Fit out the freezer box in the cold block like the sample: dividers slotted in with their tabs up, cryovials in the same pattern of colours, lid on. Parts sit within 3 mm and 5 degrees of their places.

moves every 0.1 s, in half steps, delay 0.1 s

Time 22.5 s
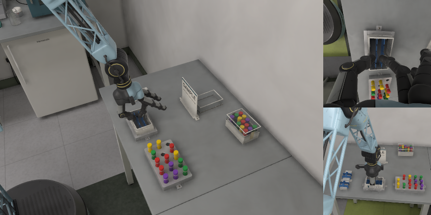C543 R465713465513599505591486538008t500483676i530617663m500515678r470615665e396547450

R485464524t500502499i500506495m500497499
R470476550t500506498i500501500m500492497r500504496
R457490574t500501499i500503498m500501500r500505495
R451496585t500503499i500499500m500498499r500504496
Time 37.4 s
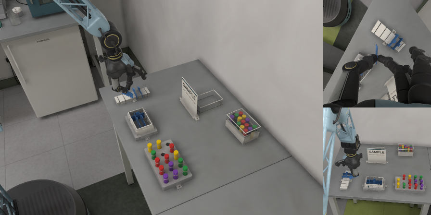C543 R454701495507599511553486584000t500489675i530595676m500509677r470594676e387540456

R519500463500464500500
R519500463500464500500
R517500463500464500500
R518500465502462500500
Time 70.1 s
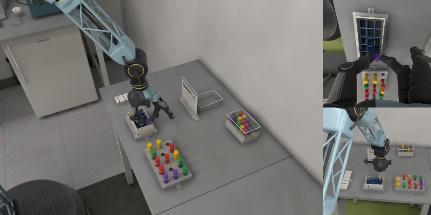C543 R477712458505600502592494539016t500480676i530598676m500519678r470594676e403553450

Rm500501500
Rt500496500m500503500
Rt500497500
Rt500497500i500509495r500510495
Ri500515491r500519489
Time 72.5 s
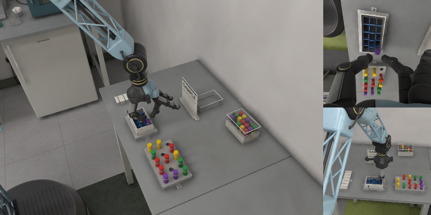C543 R478705455505600502589494545023t500476676i530623659m500522678r470622659e399549446

R508498438500464502500
R510500438500464500500
R510500438500464500500
R510500436500464500500
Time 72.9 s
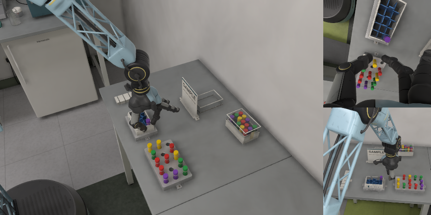C543 R480704440504600504573495568023t500476676i530623659m500522678r470622659e401550431

R508500436500466500500
R508500436500466500500
R510504438500466500500
R510510440500466500500e507514459
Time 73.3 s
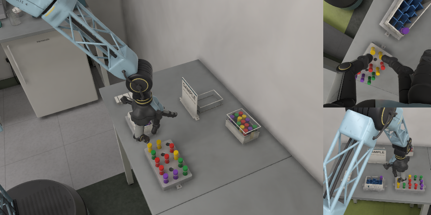C543 R481704429503600505555495583023t500476676i530623659m500522678r470622659e401551423

R506520457500476500500e510516470
R505524473498486500500
R501516490498494500500
R499506496500498498500
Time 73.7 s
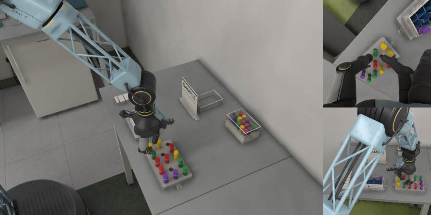C543 R483708419502600505539495592023t500476676i530623659m500522678r470622659e403555415

hold
R498500500500500500500
hold
hold
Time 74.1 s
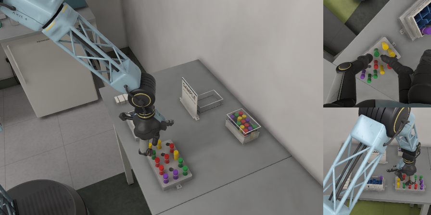C543 R483709419502600505538495592023t500476676i530623659m500522678r470622659e403555415

R500512500
R500526500
R500534500
R500528500
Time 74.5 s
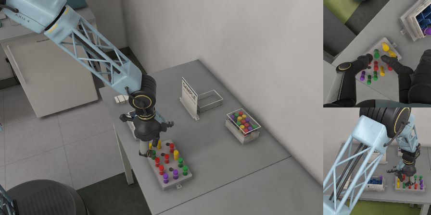C543 R483711419502600505538495592023t500476676i530623659m500522678r470622659e405557415

R498516500
R500506502
hold
Rt500502500m500498500r500502498
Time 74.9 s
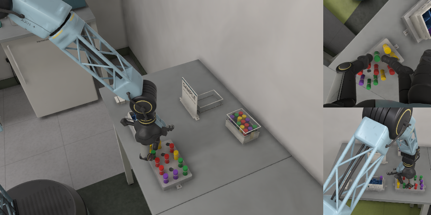C543 R483715419502600505538495592023t500476676i530623659m500522678r470622659e407559415

Rt500505500m500495500
Rt500505500
Rt500505500m500495500r500503497
Rt500505500m500495500
Rt500503499i500501499m500496498r500503497
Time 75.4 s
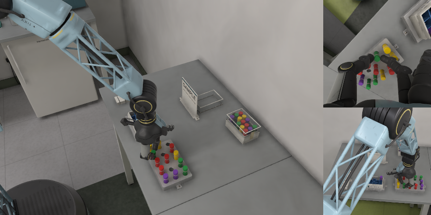C543 R483715419502600505538495592016t500480676i530623659m500519678r470621660e407559415

Rt500505497i500498501m500491496r500500499
Rt500506497i500493505m500489495r500496504
R500498500i500491507r500493505
R500486500t500507497i500494505m500489496r500493505
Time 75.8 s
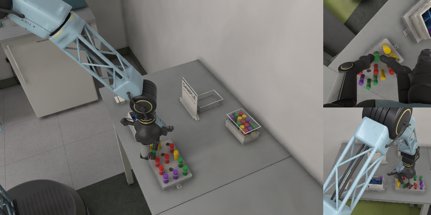C543 R483715419502600505538495592013t500481676i530617664m500517678r470617663e407559415

R500470500i500497502r500492505
R498448500i500499501r500492505
R498430502500502500500t500507498m500488496r500492505
R498416516500508500500i500497502r500492505
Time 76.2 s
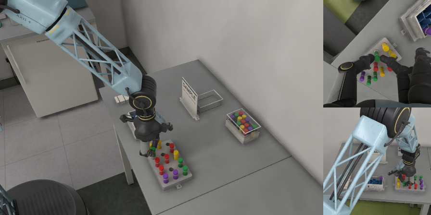C543 R483710419502600505538495592013t500481675i530609669m500517678r470608670e404555415

R493418535500516500500i500498501r500493504
R487446558500526500500
R485476573500532502500t500508497i500498501
R484496581500536502500i500496502r500498501
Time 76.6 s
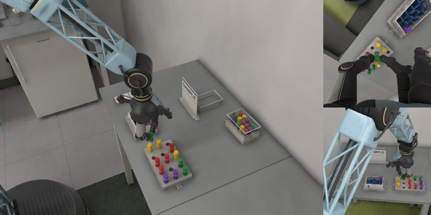C543 R481694426503600505548494587013t500481676i530607671m500517678r470600674e395546421

R486500580500536500500
R484498581500536500500i500496502
R482500581500536502500i500496502r500499500
R484500581500536500500
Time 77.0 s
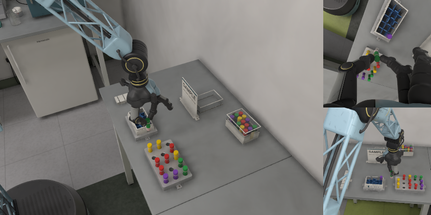C543 R478694442504600504569495572013t500481676i530603673m500517678r470598675e394544434

R484500581500536500500i500496502r500499500
R484500579500536500500r500497501
R484504577500534500500
R488510560500524500500i500498501
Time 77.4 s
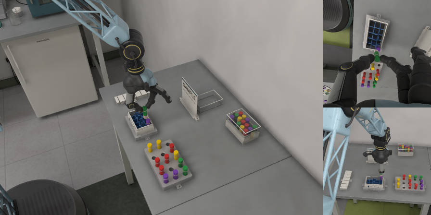C543 R475694459504600502586495551013t500481676i530599675m500517678r470596676e392543447

R491514538502516500500
R498512516502508500500
hold
hold
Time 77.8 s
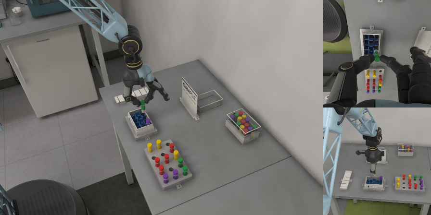C543 R473696468505600502592495538013t500481676i530597676m500517678r470595676e392543453

hold
R498502500501500496500
R498508502
R498524500501500496500
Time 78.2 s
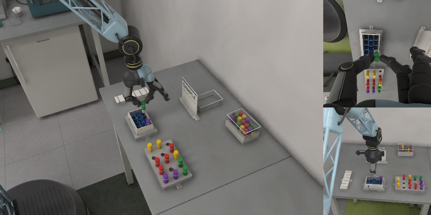C543 R473696468506600503592494538013t500481676i530597676m500517678r470595676e392543453

R500542500
R498554500
R498556500
R500550500
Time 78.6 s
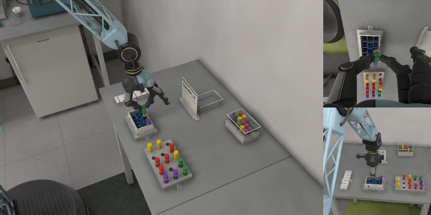C543 R473704469507600503592492538013t500481676i530597676m500517678r470595676e395546454

R500540500
R500522500
hold
hold
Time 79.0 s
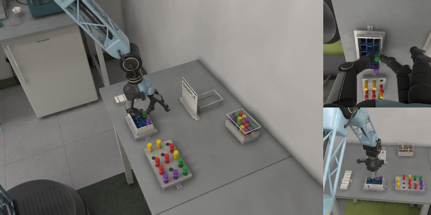C543 R473713469507600503592492538013t500481676i530597676m500517678r470595676e400551454

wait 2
Rt500504499m500494498
Rt500499500m500499500
R500500500m500501500
hold
Rt500499500m500501500
hold
